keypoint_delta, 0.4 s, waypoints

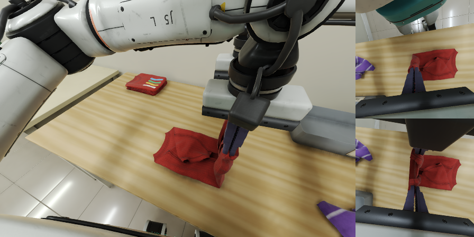R 168 258 270, 8 99 -7, -92 11 37, 5. L 124 258 152, 12 99 1, -92 10 37, 3. Base. Head 9 46. Camera 450, 0 72 70, 100 0 0

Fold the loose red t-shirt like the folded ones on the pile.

R455510516502499502511499498 L456510517508499496500500500 B500500500
